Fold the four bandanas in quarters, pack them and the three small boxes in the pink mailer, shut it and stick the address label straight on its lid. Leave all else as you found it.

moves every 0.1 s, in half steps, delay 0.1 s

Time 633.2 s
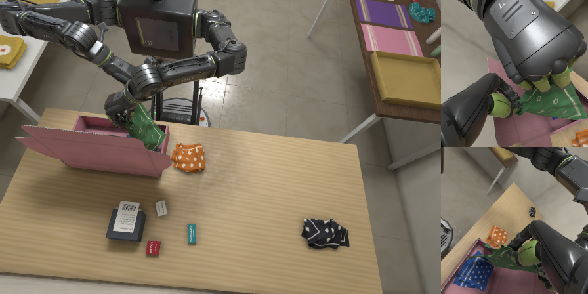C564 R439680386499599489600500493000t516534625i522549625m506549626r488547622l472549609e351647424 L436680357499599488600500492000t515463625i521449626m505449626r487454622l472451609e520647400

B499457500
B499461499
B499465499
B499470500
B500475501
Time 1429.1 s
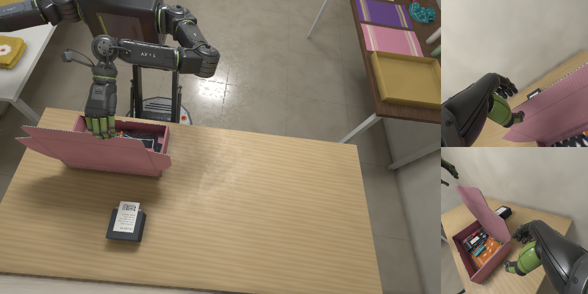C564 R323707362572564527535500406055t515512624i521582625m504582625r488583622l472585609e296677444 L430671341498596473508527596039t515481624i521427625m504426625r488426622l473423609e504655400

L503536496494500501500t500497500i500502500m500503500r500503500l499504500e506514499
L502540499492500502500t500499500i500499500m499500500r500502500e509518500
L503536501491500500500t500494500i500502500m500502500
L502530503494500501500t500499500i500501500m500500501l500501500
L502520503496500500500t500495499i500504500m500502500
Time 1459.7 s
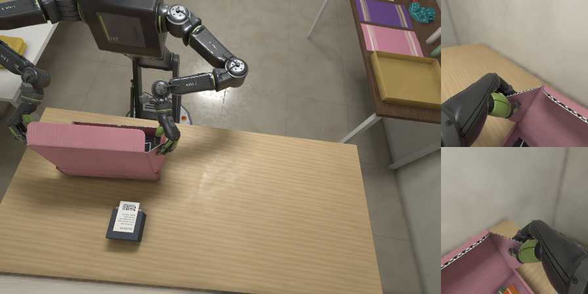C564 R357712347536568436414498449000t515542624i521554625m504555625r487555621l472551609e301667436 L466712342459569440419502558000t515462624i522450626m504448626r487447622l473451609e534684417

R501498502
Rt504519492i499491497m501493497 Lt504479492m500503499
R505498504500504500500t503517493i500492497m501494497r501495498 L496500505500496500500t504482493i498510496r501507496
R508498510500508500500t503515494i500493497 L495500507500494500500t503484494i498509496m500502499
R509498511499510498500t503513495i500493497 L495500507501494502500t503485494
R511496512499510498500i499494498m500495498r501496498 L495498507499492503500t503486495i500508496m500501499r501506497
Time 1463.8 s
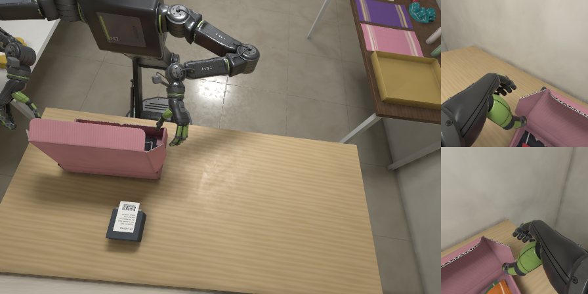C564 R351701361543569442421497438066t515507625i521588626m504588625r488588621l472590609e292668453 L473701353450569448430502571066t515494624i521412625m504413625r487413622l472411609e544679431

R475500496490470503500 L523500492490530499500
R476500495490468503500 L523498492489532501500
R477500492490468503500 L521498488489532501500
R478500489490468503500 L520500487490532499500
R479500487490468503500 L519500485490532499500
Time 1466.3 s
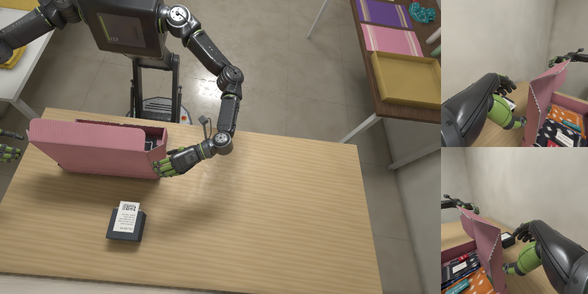C564 R351706339577563507543456421066t515507625i521588626m504588625r488588621l473590609e308691429 L470706331425564517553543573066t515494624i521412625m504413625r487412622l472410609e528692414

R516500496 L483500498
hold
hold
hold
hold
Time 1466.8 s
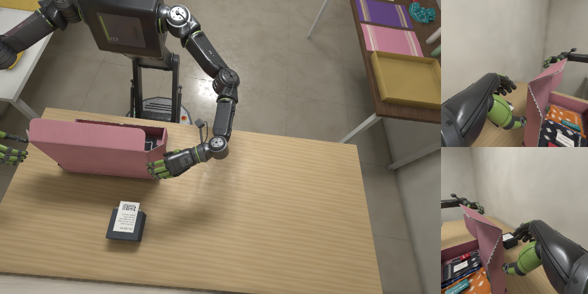C564 R353706339576564508545456422066t515507625i521588626m504588625r488588621l473590609e310692426 L468706331425564518555544571066t515494624i521412625m504413625r487412622l472410609e526692412

hold
R506498503 L493498504
R513496502500498500500 L489498509
R516496505 L486498512
R520496507 L484496513502500499500
R518498508 L483496514
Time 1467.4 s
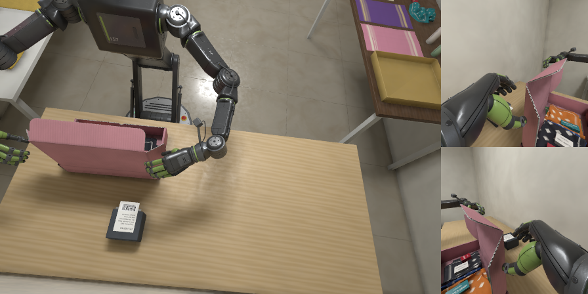C564 R356706339576564509546456423066t515507625i521588626m504588625r488588621l473590609e310692426 L465707332425564518554543572066t515494624i521412625m504413625r487412622l472410609e527693413

R517498511 L484498516500498500500
R517498514 L485498518
R518498515 L486498519
R519498517 L483498519
R519498514 L481498515
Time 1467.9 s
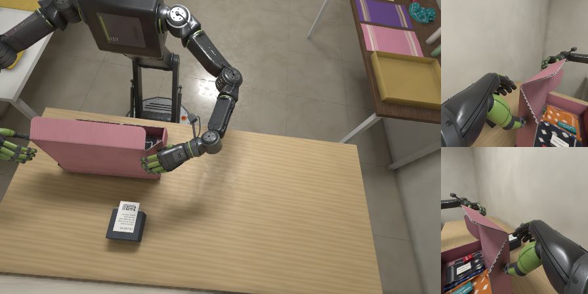C564 R361706341576564509546457423067t514506624i521588626m504588625r488588621l473590609e308693429 L461707336425564518554543572067t514494624i521412625m504413625r487412622l472410609e529694416

R522498511 L480498513
R522498511 L480498513t502498501
R523498512 L480498513498500501500
R522500511497500499500t503502500 L481498515t502497501
R519500510 L484498513498500501500t503496500
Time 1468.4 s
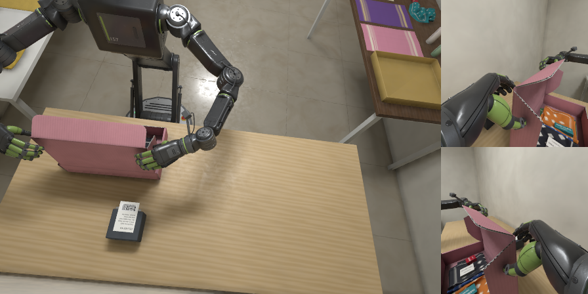C564 R365706344576564509546457423068t513505624i521588626m504588625r488588621l473590609e307694431 L456707339425564518554543572069t514496624i521412625m504413625r487412622l472410609e530694416

R514498508t504503500 L489498509498500501500t503495500
Rt504504500
Rt505504501 L497498502t504495500
Rt505505501 Lt504495501
Lt504495501
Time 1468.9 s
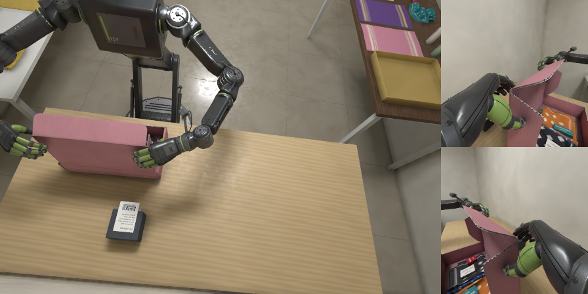C564 R367706345576564509546456423068t513504624i521588626m504588625r488588621l473590609e306695432 L454707340425564517555544571067t514495624i521412625m504413625r487412622l472410609e531695417

Rt505505501 Lt504495501
Rt505505500
Rt505505500 Lt504495500
Rt505505500
hold
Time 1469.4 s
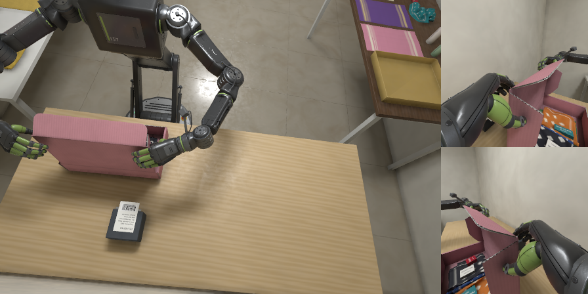C564 R368706345576564509546456423067t515506624i521588626m504588625r488588621l473590609e306695432 L454707340425564517555544571065t515493625i521412625m504413625r487412622l472410609e531695417

hold
Lt503497500
hold
R505498504497500499500 L498498505498500501500
R505498509 L499498510t503498500
R505500513497500499500e493496508 L500498512497500502500
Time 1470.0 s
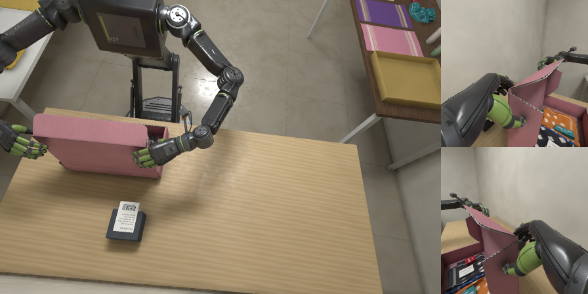C564 R368706345576564508546455424067t516506624i521588626m504588625r488588621l473590609e306695432 L454707340425564517555544571065t515493624i521412625m504413625r487412622l472410609e531695417

R506500515496502500500e491498509 L500498512
R506498515 L501498513496500500500
R506500515497500499500 L501500513
R505500513497500499500t503503501 L500500512497500502500
R505500513496500500500 L500500512497500502500
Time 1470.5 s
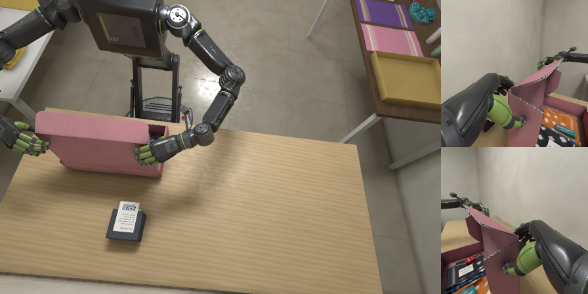C564 R368707348576565506546453425065t516507624i521588626m504588625r488588621l473590609e304695435 L455707343425565515555547569066t515493624i521412625m504413625r487412622l472410609e533696419

R505500513 L499500514
R506502515497502499500t502502500 L499500514496500500500t503498501
R503502514496502500500 L501502513
R503502514496500500500 L501502513497500502500
R503502514496500500500 L500500512497500502500t501499500
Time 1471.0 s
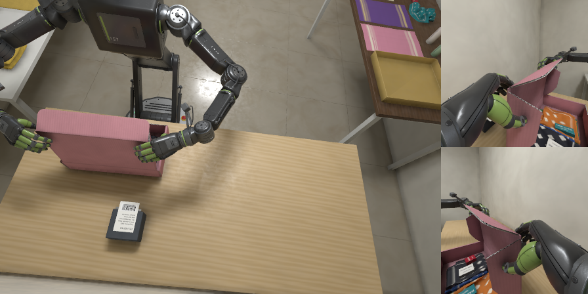C564 R369707351576565503546450426065t516508625i521588626m504588625r488588621l473590609e302696439 L455708346425565513555549568065t517493625i521412625m504413625r487412622l472410609e535697423

R502502512495500498500t501501500 L500502512496500500500
R502502512495500498500t501500500 L501502513494500501500
R503504514496500500500 L501502513494498501500t500499500i500501500
R503504514496500500500 L499504514496498500500
R502502512496500500500 L499504514496500500500
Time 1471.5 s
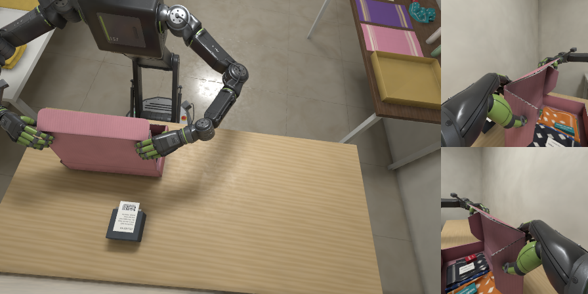C564 R369708354576565501546447429065t516507625i521588626m504588625r488588621l473590609e300697442 L455709349425565510554553566066t516493625i521412625m504413625r487412622l472410609e537698426

R501504511496500500500t500499500 L501504513496500500500t499500500
R501504511496500500500 L500504512496500500500
R502502512496500500500 L498504513494500501500
R502504512495500498500 L499504514i499503501
R502504512495500498500t500501500 L501504513496500500500
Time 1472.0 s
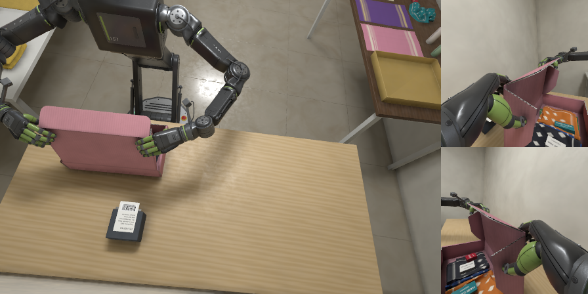C564 R369710357575566498547444431067t516506624i521588626m504588625r488588621l473590609e299698445 L455710351425566507554556563067t515494625i521411625m504413625r487412622l472410609e538699428

R502504512496500500500 L501504513494500501500
R502504512496502500500 L501506513
R501504513494502501500 L500506512496500500500t501497500i501501500m500501500r500504500l500505500
R502504512494500501500t500502500 L498504513494500501500t501493500i501503500m500502500
R502506512496498500500 L499504514494500501500
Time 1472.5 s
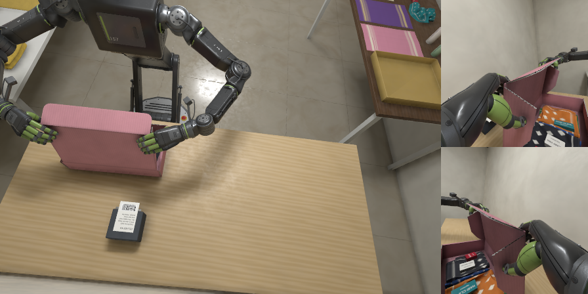C564 R370711360575566494546441434067t515506624i521588626m504588625r488588621l473590609e298699448 L455712354425566504554558561066t515493624i520411626m504413625r487414622l472414609e540700431

R502506512495500498500i500498499 L498506513496502500500t500493500i500504500m500502500r500502500
R502506512495500498500e501516511 L500504512496502500500m500502500r500502500l500501500
R502506512496500500500 L500504512494500501500t500497500
R502506512496500500500i500498500 L500506512t500499500i501503500e501514511
R502506512496500500500 L500506512496500500500i501502500m500499500e499516510
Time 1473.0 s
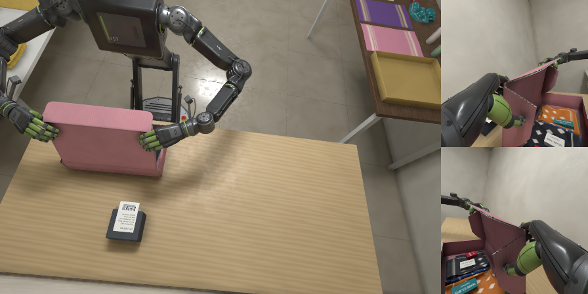C564 R370713362575565492546438436067t515506624i521588625m504588625r488588621l473590609e297701451 L455713357424565501554562558062t515491624i520411625m504416625r487418622l472416609e541702434

R501504511496500500500i500497501 L498506513494500501500t499500500
R501504511494500501500 L500506512494500501500i500501500
R502506512494500501500 L500506512496500500500
R502506512496500500500e502516508 L500506512496500500500t501500500
R503506510496500500500e504520507 L500506512496500500500t501500500
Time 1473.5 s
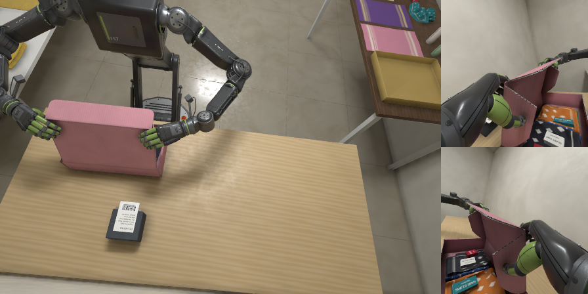C564 R370715365575565488547436439066t515506624i521588625m504588625r488588621l473590609e297703454 L455715359424565498554564555064t514492624i521411625m504415625r487418622l472416609e542704437

R502506508e505516504 L500504509496500500500
R503502505497500499500e504508503
Rt501501501
hold
R501500502i500498500
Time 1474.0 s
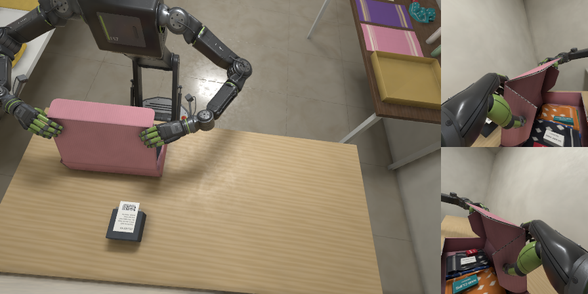C564 R370716366575565487547434441067t515506625i521587625m504588625r488588621l473590609e297705455 L456716360424565497554565553065t514493624i521411625m504415625r487418622l472416609e542704438

Rt501500500r500499500l500499500
Rt500504500i500497500m500499500r500495500l500495500
R502500503t500507500i500496500m500498500 L499500503
R502502508497500499500 L499502507498500501500
R503504510496498500500m500498500r500498500l500499500 L500504512496500500500
R504504511496498500500i500495500m500498500r500498500l500499500 L500504512496500500500e499516510
R502506512496500500500l500498500 L500506512496500500500
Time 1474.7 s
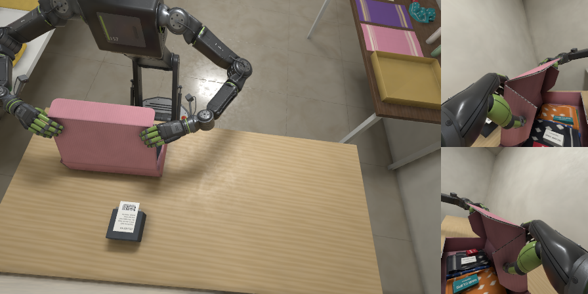C564 R370716367575565486547433442063t515508625i521587625m504586625r488583621l473585609e297705456 L456717361424565496554566552065t514493624i521411625m504415625r487418622l472416609e542705439

R502506512496500500500t501503500i500496500 L500506512494500501500
R504504511496500500500t501501500i500497500e503512510 L500504512
R502506512496500500500t501500500m500501500e505516509 L500506512497500502500
R502508512494498501500i501498500 L501506511494500501500e498516513
R502508512494498501500t501500500 L501506511e496518514
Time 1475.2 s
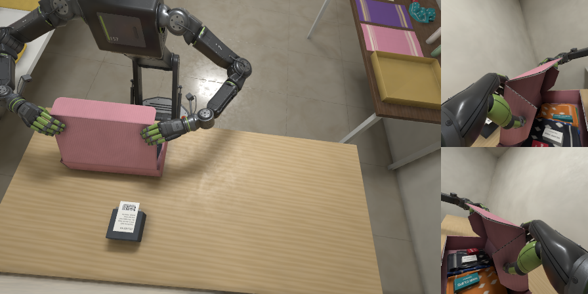C564 R370718369575564483547431445063t514508625i520587625m504585625r488581621l473583609e297708459 L456719364424564493553569550065t514493624i521411625m504415625r487418622l472416609e542707442

R504506511496500500500 L500506512496500500500e497514511
R504506511496500500500i500498500 L500506512496500500500e499512510
R502508512496500500500 L500506512496500500500t501499500
R501508511496500500500t502500500i500499500 L501506511495500503500
R503508510496500500500e505514509 L501506511495500503500
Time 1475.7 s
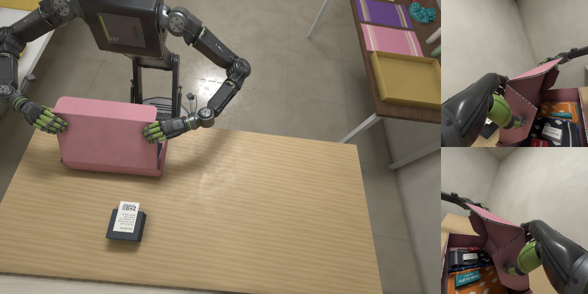C564 R371720372575564480547429448064t514507625i521587625m504585625r488581621l473583609e297709462 L456721366424564490554571546065t514493624i521412625m504415625r487418622l472416609e542711445

R504506511496498500500e508518510 L500506509496498500500e495514512
R502506512496498500500t501501500 L500506509496498500500
R501508511496500500500 L501508511496500500500
R501508511496500500500 L500508512494500501500
R501508511494500501500 L500506512494500501500
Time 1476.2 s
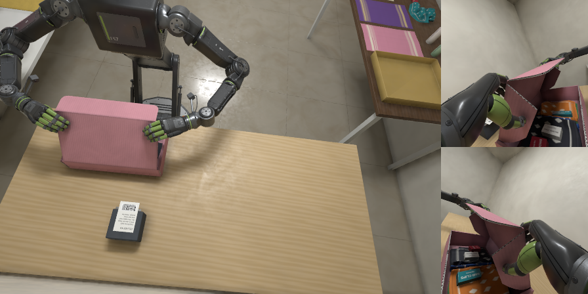C564 R371723374574563478548427452066t514506624i521588625m504585625r488581621l473583609e298713465 L457723368424563486553573543064t514493624i521412625m504415625r487418622l472416609e541714449

R503508510493500499500 L499506510496500500500
R500508509495500498500 L500508509496500500500
R500508509496500500500 L500508509496500500500
R500508509496500500500e508516510 L500508509494500501500e492518511
R503508510496500500500e510520510 L500508509494500501500e491522512
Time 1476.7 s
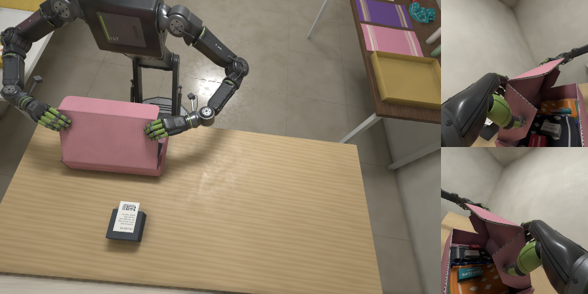C564 R371725376574562475548424455066t514506624i521588625m504585625r488581621l473583609e299715467 L457725370423562483553575540064t514493624i521412625m504415625r487418622l472416609e541716451

R501510511496500500500 L500508509496500500500e492518511
R501508511494500501500 L500506509496500500500
R500508509496500500500 L501508511496500500500
R502508508496500500500e511518508 L500508509494500501500
R500510509496500500500 L500508509
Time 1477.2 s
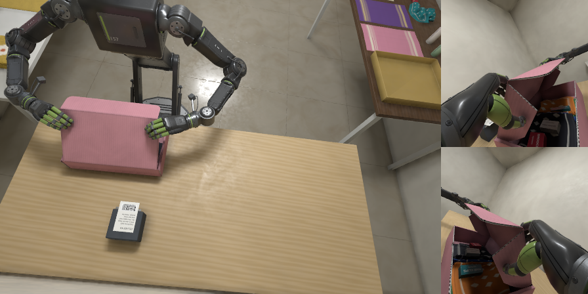C564 R371727378574561471548422459066t514506624i521588625m504585625r488581621l473583609e301719471 L457728372423561480553577535065t514493624i521412625m504415625r487418622l472416609e539721455

R500510509496500500500 L500508509496500500500
R500510509494500501500 L500508509494500501500
R500508509494498501500 L500508509494500501500
R500508509496498500500 L500508509496500500500
R500510509495500498500 L500508509496500500500
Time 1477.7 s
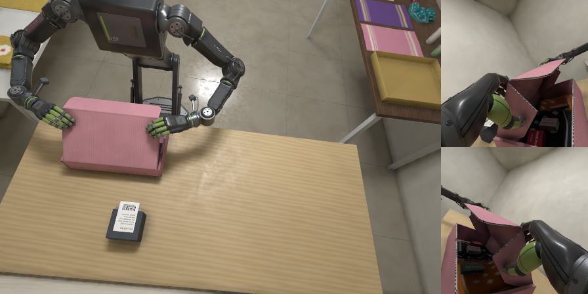C564 R371730380574560469549421463066t514506624i521589625m504585625r488581621l473583609e302722473 L457731374423559477552579531065t514493624i521412625m504415625r487418622l472416609e538723457

R500510509495500498500 L500508509494500501500
R500510509496500500500 L500508509496500500500
R500508509494500501500 L502508508496500500500
R500508509 L501508506494500501500
R500510509496500500500 L499508507
